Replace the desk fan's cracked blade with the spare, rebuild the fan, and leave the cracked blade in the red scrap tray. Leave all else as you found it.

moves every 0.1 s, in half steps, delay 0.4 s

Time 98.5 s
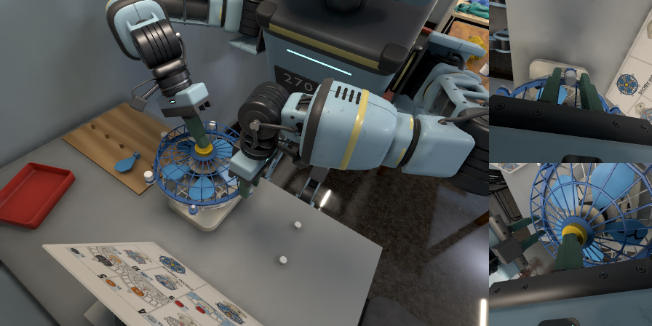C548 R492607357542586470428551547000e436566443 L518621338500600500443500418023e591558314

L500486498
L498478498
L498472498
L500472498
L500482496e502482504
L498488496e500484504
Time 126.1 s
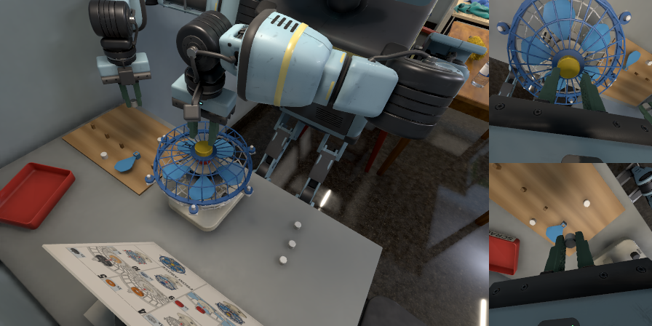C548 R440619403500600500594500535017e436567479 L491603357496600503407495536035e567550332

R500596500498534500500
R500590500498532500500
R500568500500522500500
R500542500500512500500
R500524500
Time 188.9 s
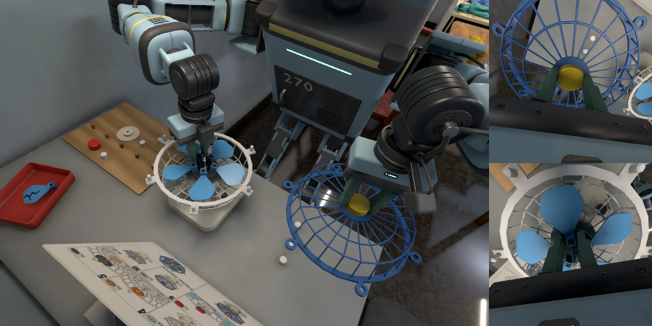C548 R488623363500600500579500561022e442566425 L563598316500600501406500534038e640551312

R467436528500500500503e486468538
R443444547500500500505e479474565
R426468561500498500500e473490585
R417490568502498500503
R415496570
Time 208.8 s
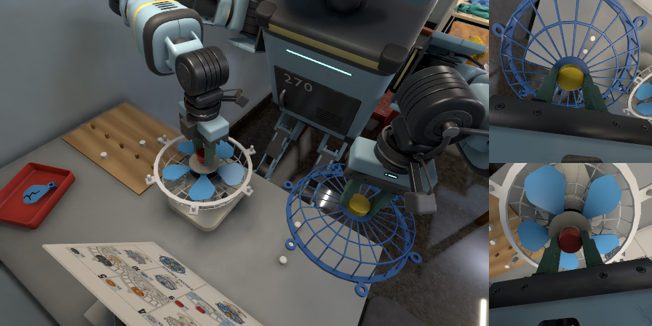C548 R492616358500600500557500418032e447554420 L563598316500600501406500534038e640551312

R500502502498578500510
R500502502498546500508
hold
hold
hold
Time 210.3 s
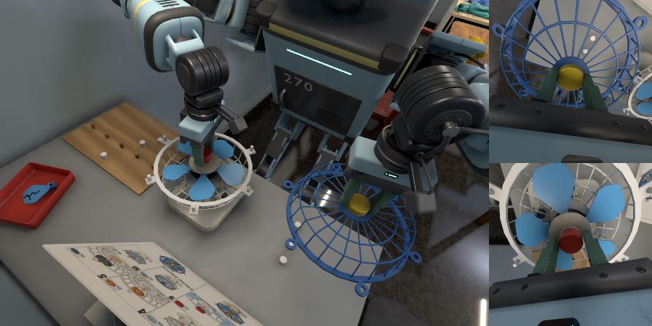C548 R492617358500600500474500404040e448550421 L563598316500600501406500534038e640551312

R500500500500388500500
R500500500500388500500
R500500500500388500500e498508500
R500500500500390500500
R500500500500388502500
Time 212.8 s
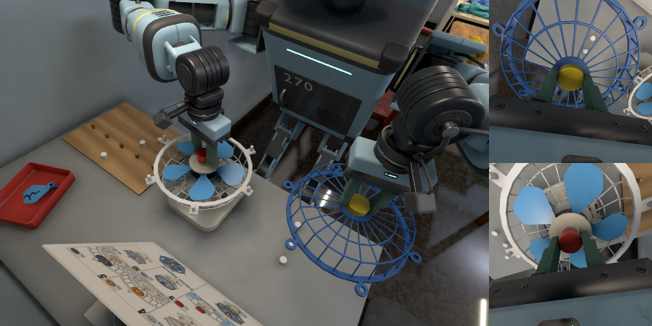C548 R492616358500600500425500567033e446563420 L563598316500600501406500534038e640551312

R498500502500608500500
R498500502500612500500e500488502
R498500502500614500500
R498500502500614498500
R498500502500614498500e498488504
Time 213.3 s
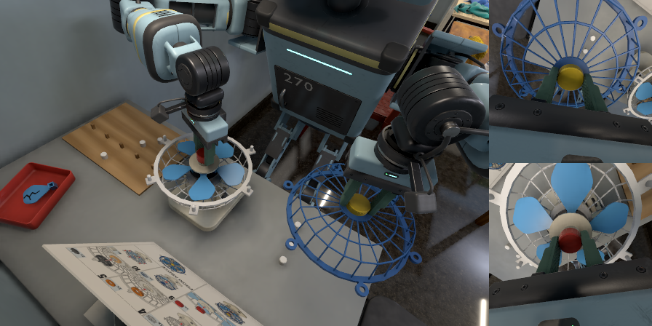C548 R492617358500600500451500587032e446563420 L563598316500600501406500534038e640551312

R498500502500614500500
R498500502500614500500
R498500504500614500500e500488504
R498500504500612500500
R498500504500612500500e502482504
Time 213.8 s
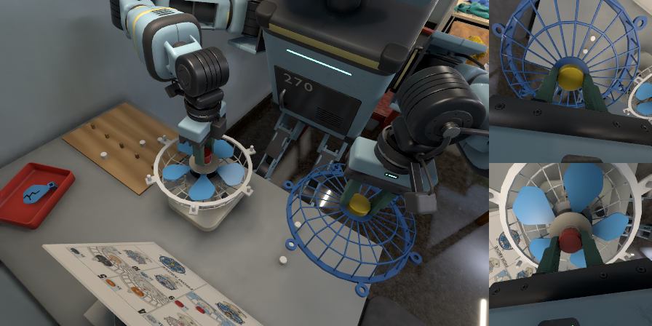C548 R492617357500600500550500586032e446560420 L563598316500600501406500534038e640551312

R498500504500614500500
R500500504500614500500
R500500504500612500500
R500500504500612500500e504482502
R500500504500614500500
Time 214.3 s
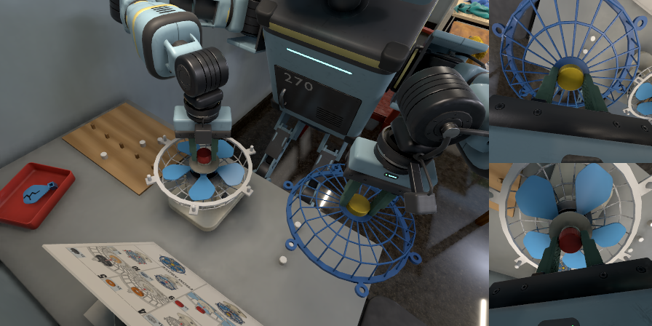C548 R492617357500600500600500500032e447557420 L563598315500600501406500534038e640551312

R500500504498614500500
R500500502498612500500
R500500502498612500500e504484502
R500500502498612500500
R500500502498604500510e504482504
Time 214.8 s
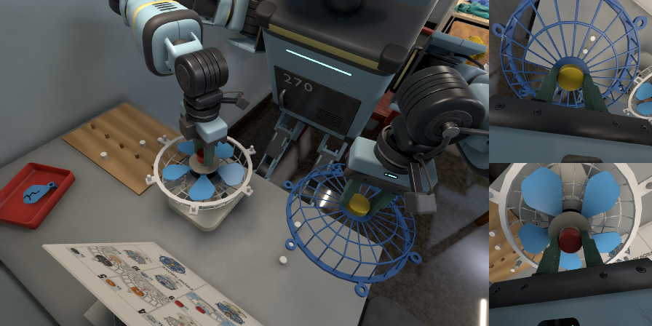C548 R492617358500600500550500414032e448553420 L563598316500600501406500534038e640551312

R500498502498566500508
R500498500498526500500
hold
hold
hold
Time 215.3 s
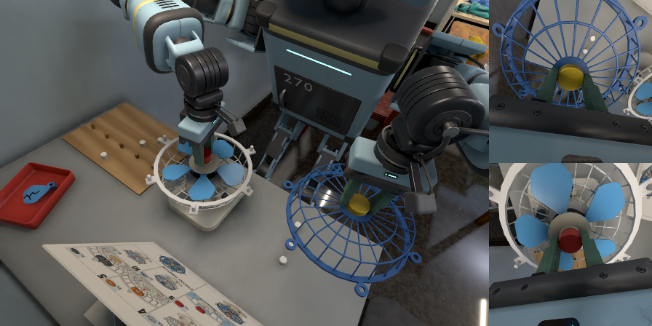C548 R492617358500600501453501412035e449549420 L563598316500600501406500534038e640551312

hold
R500500502500452500500
R500500502500406500500
R500502500500390500500e496510500
R500500500502390500500
R500500500502388502500
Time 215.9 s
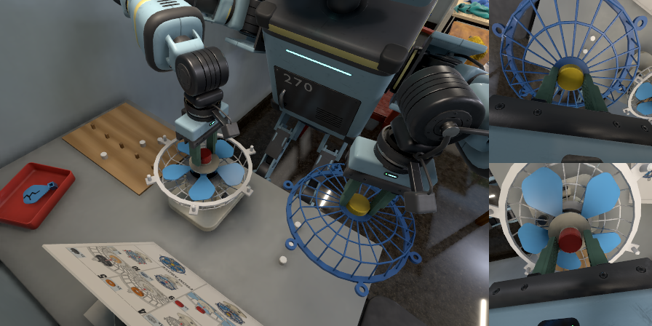C548 R492617358500600500443500418040e449549421 L563598316500600501406500534038e640552312

R500500500500388502500
R500500500500388500500
R500500500500388500500
R500500500500388500500e498508500
R500500500500388500500
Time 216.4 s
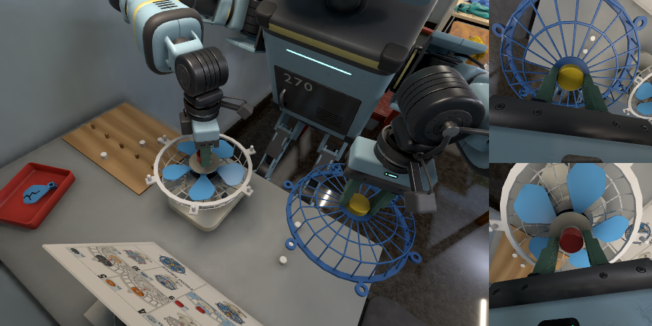C548 R492617358500600501535501406040e448552420 L563598316500600501406500534038e640551312

R500500500500388500500
R500500500500388500500
R500502500500390502500
R500500500500390502500e500506498
R502500500502388500500
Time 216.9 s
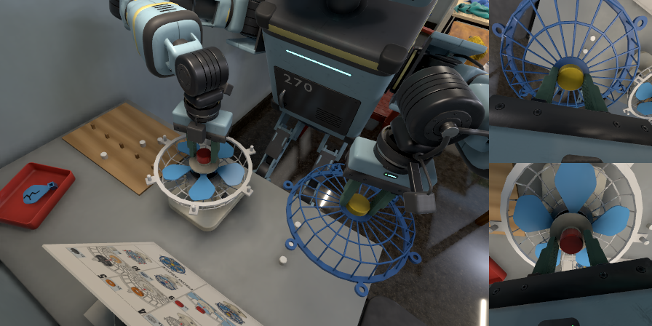C548 R492617358500600500599500483040e447556420 L563598316500600501406500534038e640552312

R500500500502388500500
R500502500500388500500
R500500500500388500500e498504500
R500500500500388500500
R500498500500388500500
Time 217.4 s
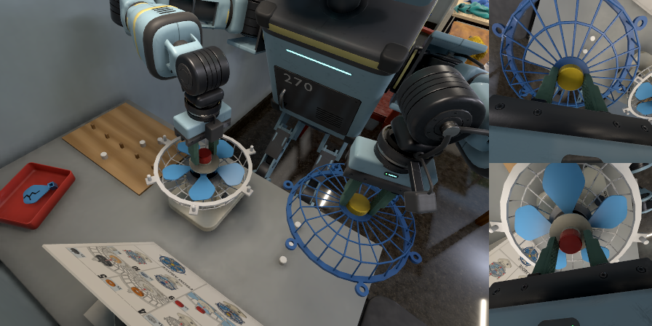C548 R492617358500600500564500577040e446560420 L563597316500600500406500534038e640551312

R500500500500390502500
R500500500500398502500
R500502500502436500500e498500502
R500500500502476500500
R500498500500496500500
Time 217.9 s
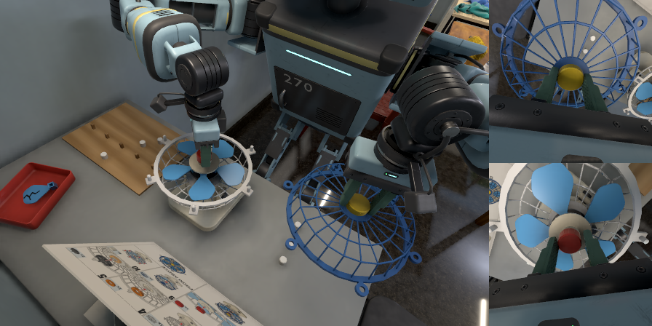C548 R492617358500600500466500594040e446562420 L563598316500600501406500534038e640552312

R500500500500500500460
hold
hold
hold
R498500502500508500500
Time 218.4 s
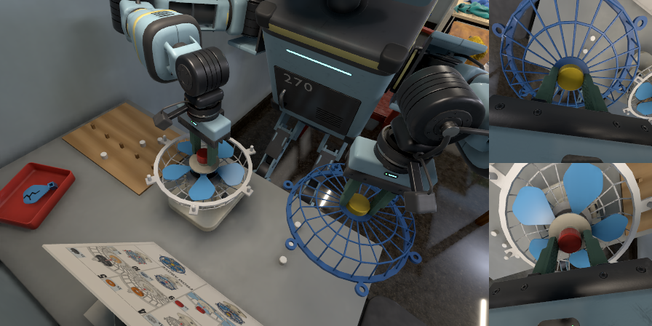C548 R492617358500600500425500566040e446563420 L563598316500600501406500534038e640551312

R498500502500546500500
R498502502500588500500
R498502502500608500500
R498502502500612500500e502488500
R498502502500614500500
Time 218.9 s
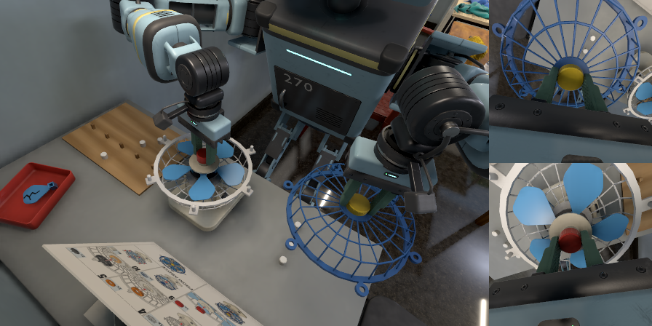C548 R492617358500600500427500568032e446563420 L563598316500600501406500534038e640551312

R498502502498614500500
R498500502498614500500e500490502
R498500502498614500500
R498500502498614500500e500486504 Le500500500
R498500502498612500500
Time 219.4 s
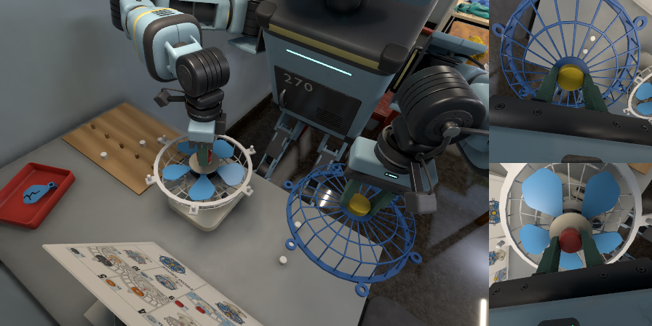C548 R492617358500600500511500599032e446561419 L563598316500600501406500534038e640551312

R498500504500612500500
R498500504500614500500e502486502
R498500504500614500500
R500500504500612500500
R500500504500612500500e504482502
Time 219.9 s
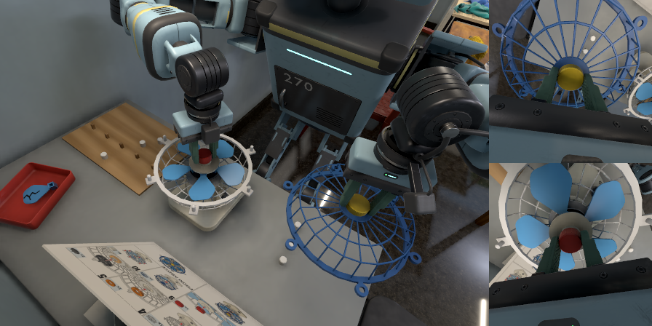C548 R492617357500600500591500541032e446559420 L563598316500600501406500534038e640551312

R500500504500614500500
R500500504500614500500
R500500502498614500500
R500500502498612500500e504484502
R500500502498612500500
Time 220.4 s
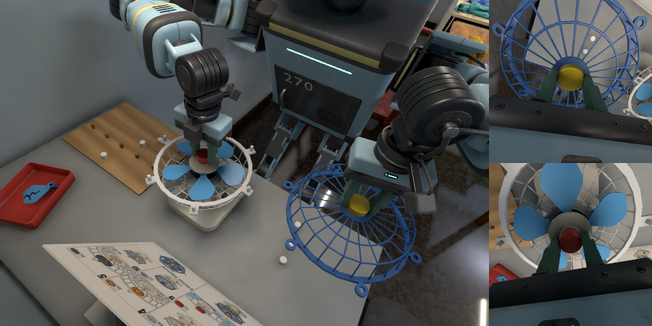C548 R492617357500600500581500442032e447555420 L563598316500600501406500534038e640551312

R500500502498612500500
R500500502498604500510e504482504
R500500502498566500508
R500500500498524500500
R500500500498504500500
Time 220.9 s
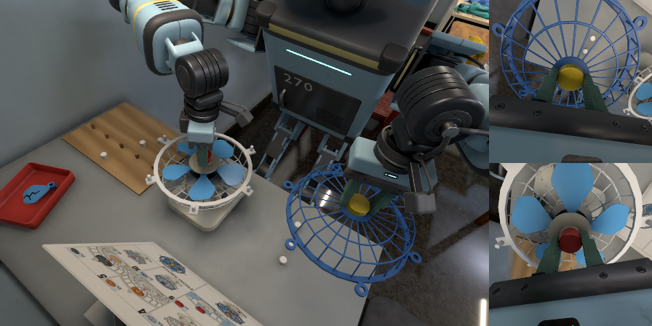C548 R492617358500600501490501400032e448552420 L563598316500600501406500534038e640551312

hold
hold
R500500500500462500500
R500500500500422500500
R500500500500400500500
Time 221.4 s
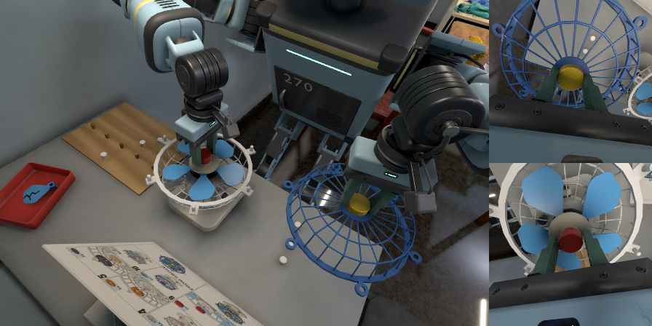C548 R492617358500600500444500417040e449549420 L563598316500600501406500534038e640552312

R500500500500392500500e498510498
R500500500500388502500
R500500500500388502500
R500502500502388500500
R500500500502388500500
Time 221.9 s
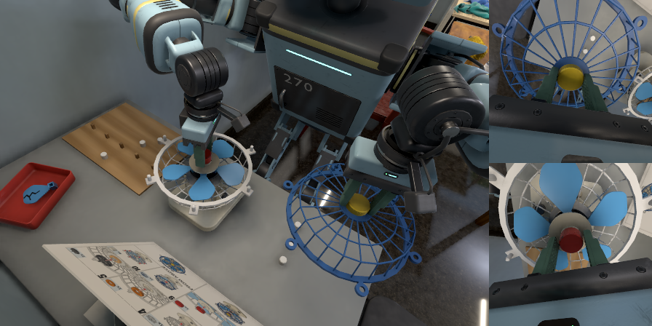C548 R492617358500600500488500401040e448552421 L563598316500600501406500534038e640552312

R500500500500390500500e498508500
R500500500500388500500
R500500500500388500500
R500500500500388500500
R500500500500388500500
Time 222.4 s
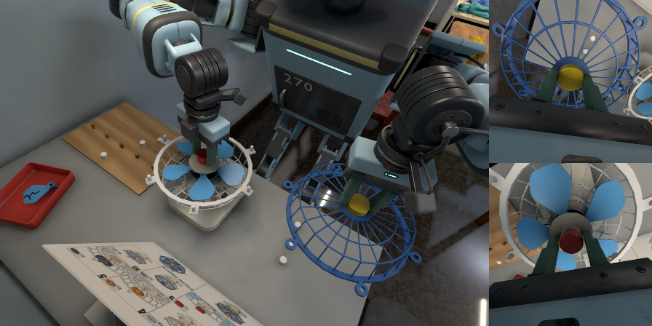C548 R492617358500600501580500439040e447556420 L563598316500600501406500534038e640551312

R500500500500388500500e498508500
R500500500500390500500
R500500500500388500500
R500500500500388500500e500508498
R500500500500388500500
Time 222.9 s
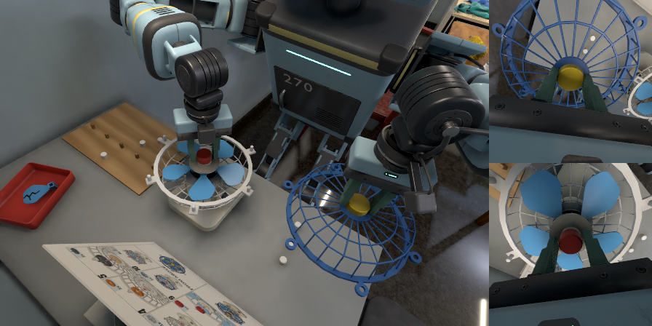C548 R492617358500600500592500538040e446559420 L563598316500600501406500534038e640552312

R500500500500388502500
R500502500500390502500
R500500500500388500500e500502500
R500500502502388500500
R500500500500388500500
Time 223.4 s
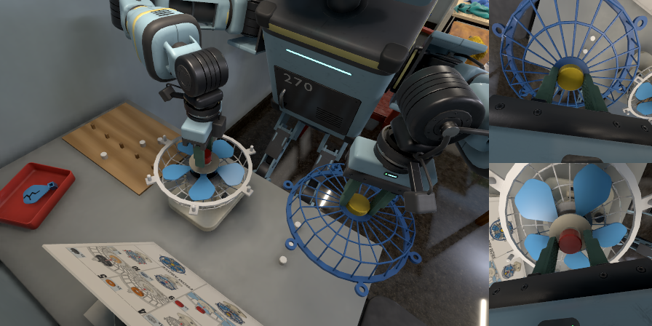C548 R492617358500600500514500599040e446561420 L563598316500600501406500534038e640551312

R500502500500392500500
R500500500500404500500
R500500500500422500500
R500500500500454502500
hold
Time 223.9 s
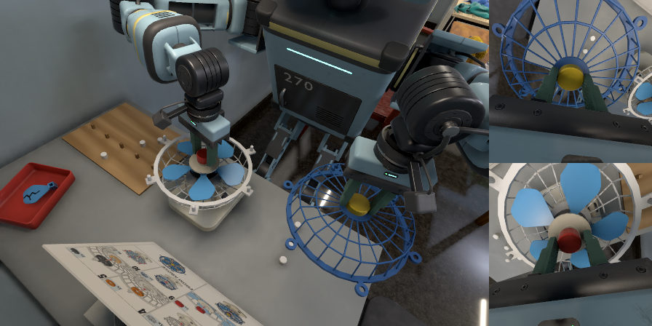C548 R492617358500600500421500562040e445564420 L563598316500600501406500534038e640551312

hold
R500500500500500500460
hold
hold
hold
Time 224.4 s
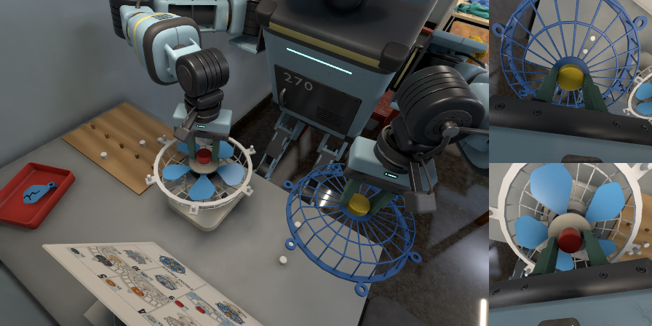C548 R492617358500600500400500509040e445566419 L563598316500600501406500534038e640551312

hold
hold
R500500500500542500500e500488502
R500500500500586498500
R500500500500604498500
R498500500500610498500
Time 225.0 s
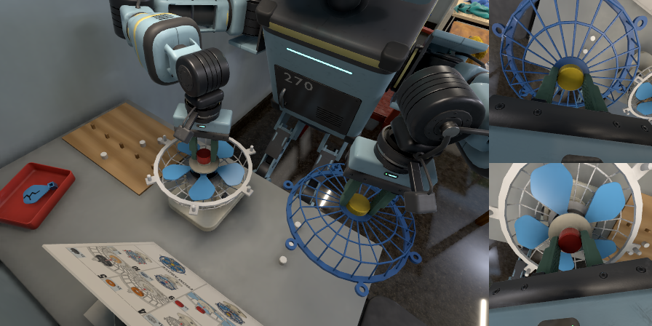C548 R492617358500600500400500509032e445566419 L563598316500600501406500534038e640551312

R498500500498612498500e498490504
R498500500498612498500
R498500500498612498500
R498500500498612498500
R498500502496612498500e498486504
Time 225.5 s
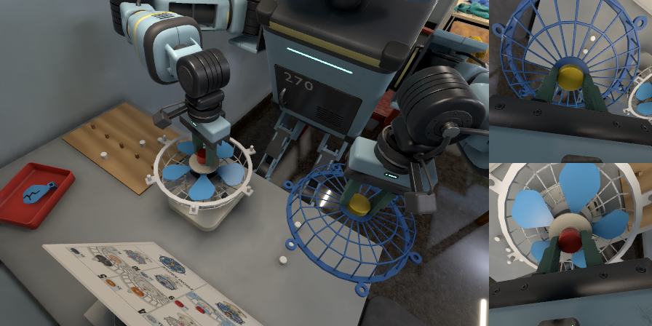C548 R492617358500600500438499579032e446564419 L563598316500600501406500534038e640551312

R498500502496612500500
R496500502498612500500
R496500502498612500500
R498500502498612500500e500488504
R498500504498612500500
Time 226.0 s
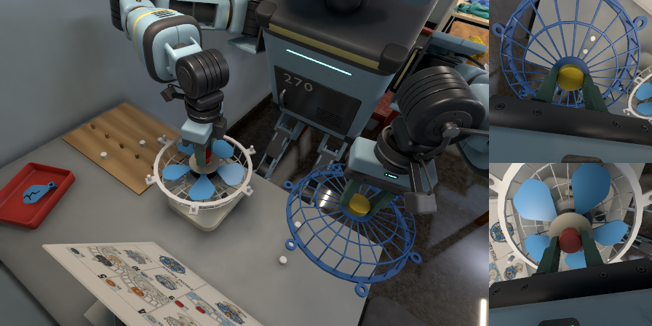C548 R492617357500600500537500593032e446561419 L563598316500600501406500534038e640551312

R498500504498612502500
R498500504500612500500e502486502
R498500504500612500500
R498500504500612500500
R500500504500612500500e504486500
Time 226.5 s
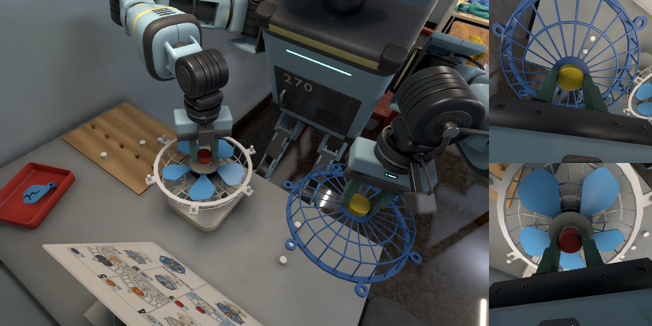C548 R492618357500600499599500515032e446559420 L563598315500600501406500534038e640552312

R500498504500612500500
R500498504498612500500
R500498504498610500500e506482499
R500498502498602498500
R502498502498590498500
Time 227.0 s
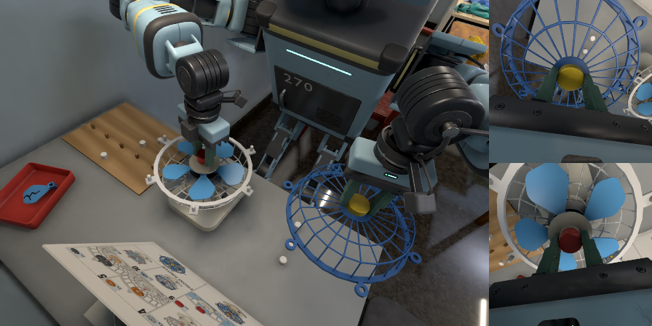C548 R491618357499600500562500422032e447556420 L563598316500600501406500534038e640551312

R502498502498556498500
R500498502500522500500
R498498502500506500500
hold
R498498502500502500513
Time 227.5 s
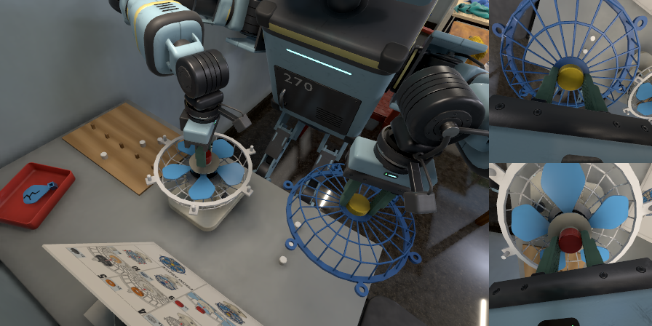C548 R492618358500600500478500402033e448552420 L563598316500600501406500534038e640551312

hold
hold
hold
R502498500
R502484500500494500500
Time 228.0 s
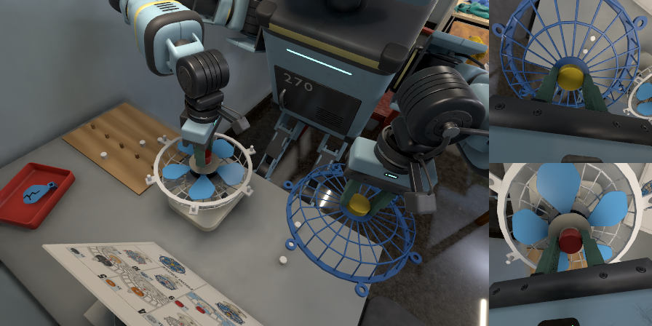C548 R492618358500600500474500403042e448552420 L563598316500600501406500534038e640551312

R498466502500486500500
R481458514500476500500
R463462530500468500497
R445478548500466500500e473496561
R434492558500464500495e468502576
R428498562500464500500
